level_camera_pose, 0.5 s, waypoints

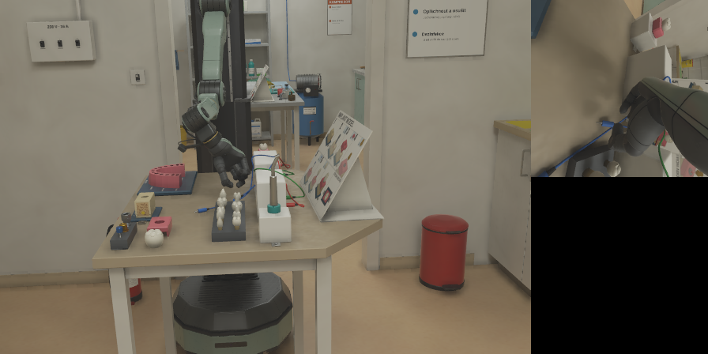R -110 501 1709, 29 85 -43, 54 23 81, 14, tips 22 33 129, 23 79 130, 8 52 90, -13 48 80. Base. Camera 550, -1 26 96, 100 3 0
R472625677529585457554523581014t500500500i500500500m500500500r500500500 B500500500

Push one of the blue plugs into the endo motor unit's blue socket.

R475634673527586456555524580014t501499500i499500500
